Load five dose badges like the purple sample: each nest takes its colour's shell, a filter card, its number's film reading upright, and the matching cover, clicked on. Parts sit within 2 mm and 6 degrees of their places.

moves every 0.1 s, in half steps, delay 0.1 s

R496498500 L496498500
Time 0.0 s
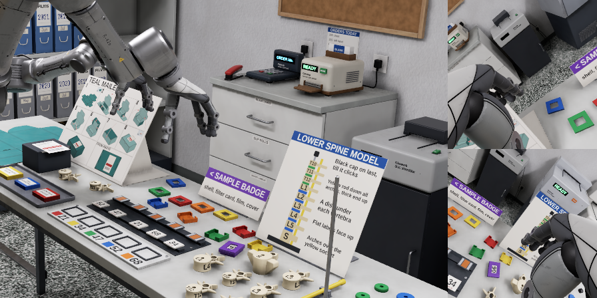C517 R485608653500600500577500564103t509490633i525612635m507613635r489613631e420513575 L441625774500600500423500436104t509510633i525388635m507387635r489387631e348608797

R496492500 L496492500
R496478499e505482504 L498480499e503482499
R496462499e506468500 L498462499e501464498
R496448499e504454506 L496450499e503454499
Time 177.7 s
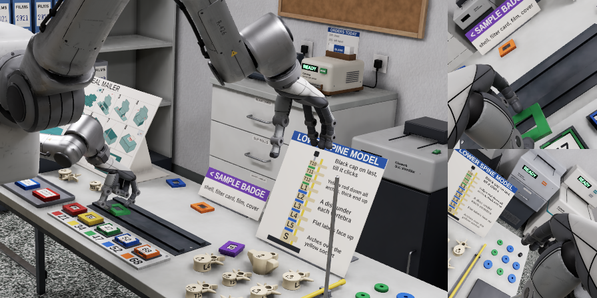C517 R540590577500600500577500564103t509490633i525612635m507613635r489613631e475494499 L440675700494599491424490435024t515479622i518425624m507452568r489454560e337627709

L488516463
L494514483
hold
hold
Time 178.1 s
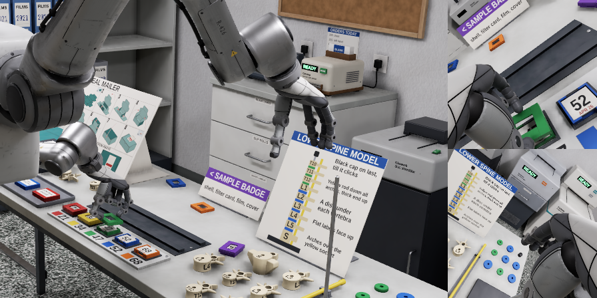C517 R541590577500600500577500564103t509490633i525612635m507613635r489613631e475494499 L437678691493599490425488435024t515479622i518425624m507452568r489454560e336632705

hold
hold
L498506499502498501500
L498514499502494501500
L498516499
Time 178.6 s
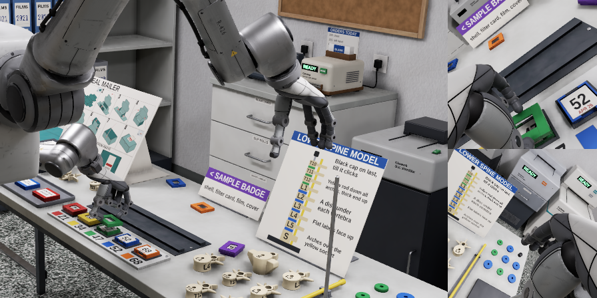C517 R540590577500600500577500564103t509490633i525612635m507613635r489613631e475494499 L437678691493599490426488434024t515479622i518425624m507452568r489454560e337632705

L497512501
L493508502499500497500
L490504503495500496500
L489502500494500493500
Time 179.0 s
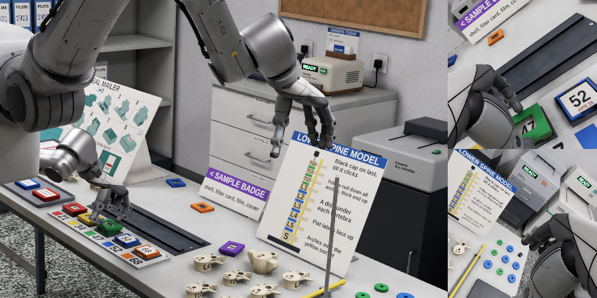C517 R541590577500600500577500564103t509490633i525612635m507613635r489613631e475494499 L437682691494599489427488433024t515479622i518425624m507452568r489454560e336633703

L493502497495500492500
L495502496502500490500
L495504496507500488500
L497508497510500487500
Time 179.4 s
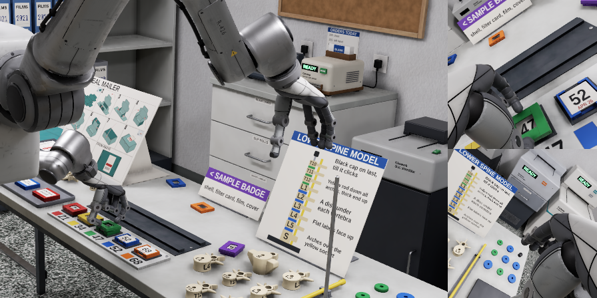C517 R541590577500600500577500564103t509490633i525612635m507613635r489613631e475494499 L436682691500599488426492433024t515478622i518425624m507452568r489454560e331633702

L497508497511500489500e483508483
L499504497507500492500e493504491
L498502499
hold
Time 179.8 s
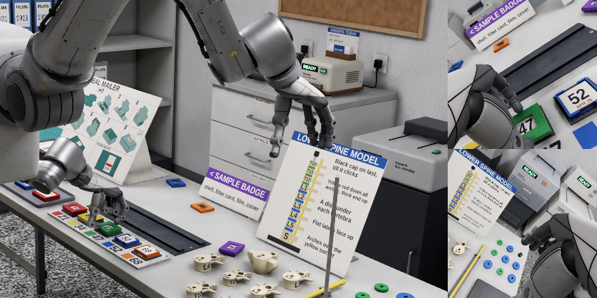C517 R540590577500600500577500564103t509490633i525612635m507613635r489613631e475494499 L436683690507600494426501433024t515478622i518425624m507452568r489454560e328635698

hold
L499506502t502486496i501514495
L499512502t502485496
L499518502i502514495
L497522501
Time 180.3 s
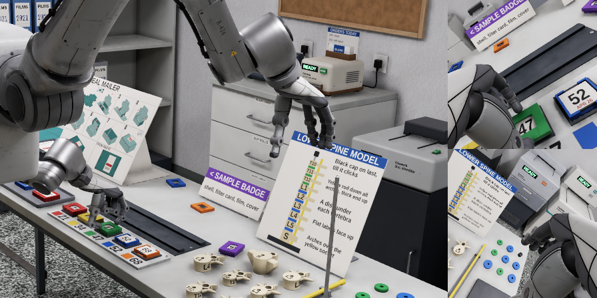C517 R540590577500600500577500564103t509490633i525612635m507613635r489613631e476494499 L436684691507600494426501433025t515479622i517425623m507452568r489454560e328635698

L498526499t501484498i502514495
L496526500t501484498
L496526500t501484498
Lt501484499
L496516499t501484499i502514497
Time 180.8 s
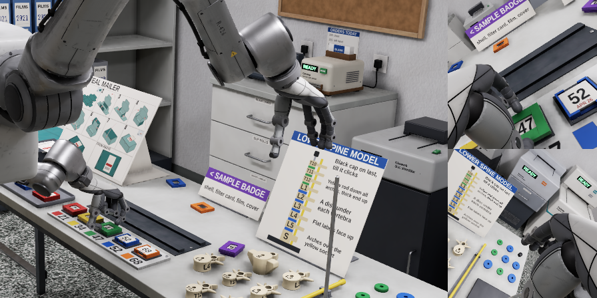C517 R540590576500600500577500564103t509490633i525612635m507613635r489613631e476494499 L437684691508600494426502433025t515480620i517425622m507452568r489454560e328635698

L496506499t501484499
L496498500t501484498
L496490500t501484498
L496486499t501484497i502514495
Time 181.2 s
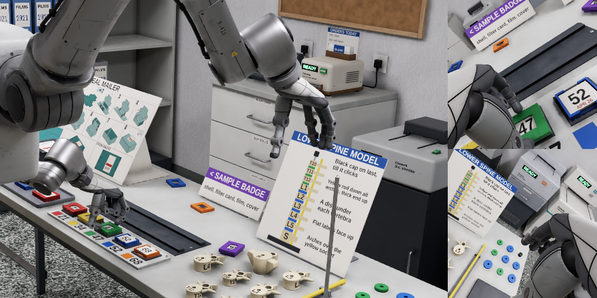C517 R541590577500600500577500564103t509490633i525612635m507613635r489613631e476494499 L437684691507600494426501433025t515480622i517425623m507452568r489454560e328635698

L498482499t501485497
Lt501485496i503515494
L498494499t501485496
Lt501485496
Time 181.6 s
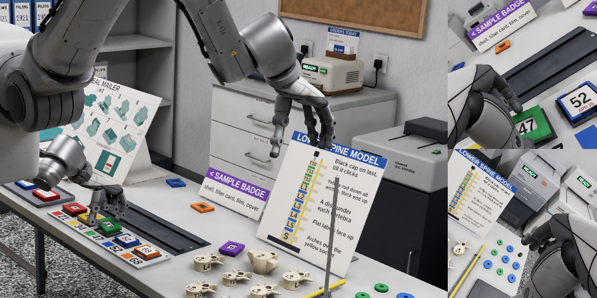C517 R540590577500600500577500564103t509490633i525612635m507613635r489613631e475494499 L436681691507600494426501433024t515479622i517425624m507452568r489454560e328635699

Lt501485497
Lt501485497
Lt501485497
L498500499t501485497
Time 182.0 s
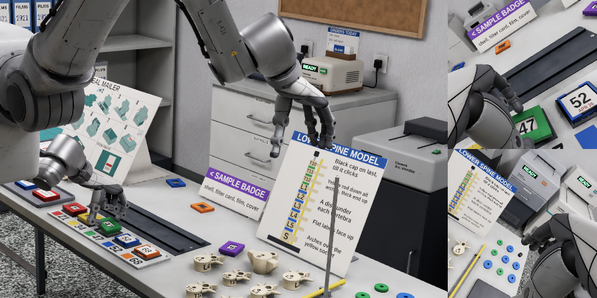C517 R541590577500600500577500564103t509490633i525612635m507613635r489613631e475494499 L436681691507600494426501433024t515479622i518425624m507452568r489454560e328635699

L500504500500496500500t501485496
L501506498500494500500t501485496
L501506498t501485496e507504498
L500506500500498500500t501485496e504500501
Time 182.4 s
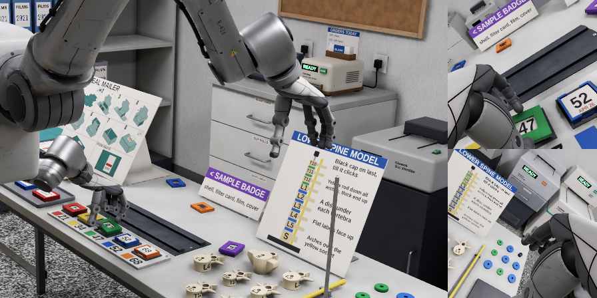C517 R540590577500600500577500564103t509490633i525612635m507613635r489613631e475494499 L436682691507600494427501431024t515479623i518425624m507452568r489454560e328636698

L497506501t501485496e502498501
L497506501t501485496
L497504501t501485496
Lt501485497
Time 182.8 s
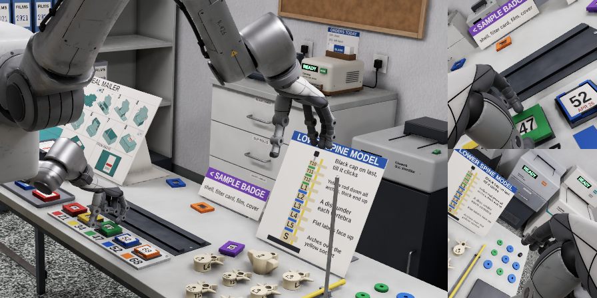C517 R540590577500600500577500564103t509490633i525612635m507613635r489613631e476494499 L437683691507600494428501430024t515479622i518425624m507452568r489454560e328635698

hold
hold
Lt501492499i501507498
Lt500500499i500500501
Lt500501500i500499500
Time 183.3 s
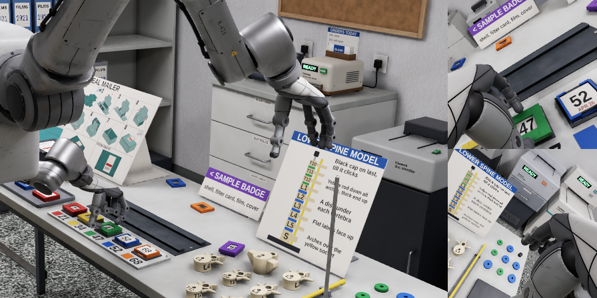C517 R541590577500600500577500564103t509490633i525612635m507613635r489613631e476494498 L437684691507600494428501430024t515479623i518425624m507452568r489454560e328635698

hold
Lt500502500i500498500
Li500498500
Lt498506504i499494500m500500501r500500501
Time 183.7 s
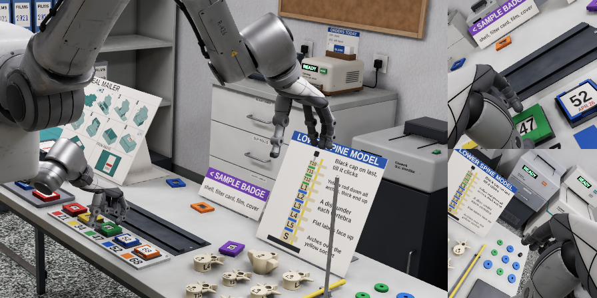C517 R541590577500600500577500564103t509490633i525612635m507613635r489613631e476494498 L437684691507600494428501430026t515481622i518424624m507452568r489454560e328635698

Li499491502m500501506r500502505
Lt499503503r500501506
Lt500499500i499496502m500500507r500501506
L497496501t500498499m500500506r500501505
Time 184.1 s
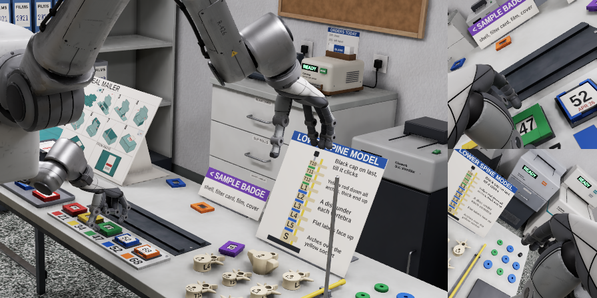C517 R541590577500600500577500564103t509490633i525612635m507613635r489613631e476494498 L437684691507600494428501430035t513486626i517415626m507453574r489455566e328635698

L497494501m500500505r500501504
L497486501m500500503r500501503
L499474502
L507466522500498500500m500500501
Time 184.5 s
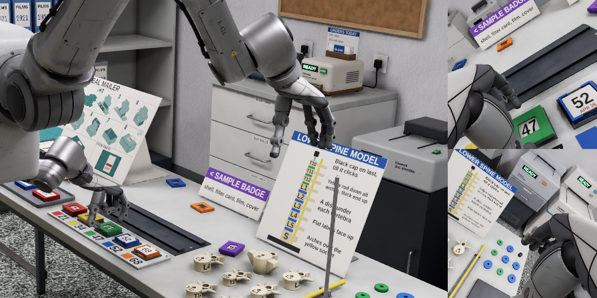C517 R541590577500600500577500564103t509490633i525612635m507613635r489613631e476494498 L436682691507600494428501430034t514484625i517414626m507453579r489456571e328635698

L517466556499496502500
L528474584499494504500
L533486597498492506500e536468546
L534494601498492506500e539468543
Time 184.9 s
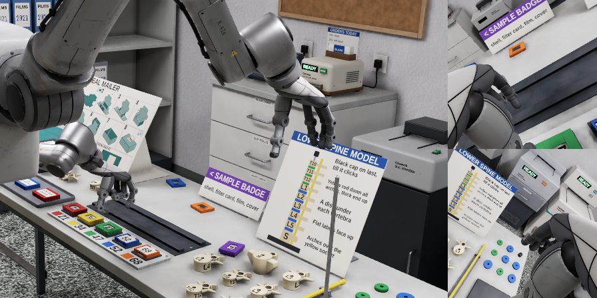C517 R541590577500600500577500564103t509490633i525612635m507613635r489613631e476494498 L441676704505600493431499428034t514484625i517414626m507453580r489457571e332631704

L533496603498490506500e541472537
L534496601499488504500e545476533
L534498601498488506500
L534498601498488506500
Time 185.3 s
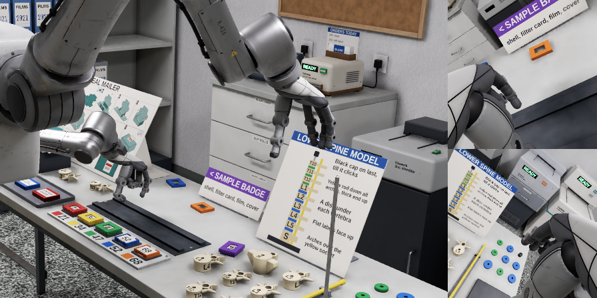C517 R540590577500600500577500564103t509490633i525612635m507613635r489613631e475494499 L449676726501600491436494423034t514484625i517414626m507453580r489457571e341625712

L534496601498486506500
L534498601498486506500
L534498601498488506500
L534498601500488506500e574472518
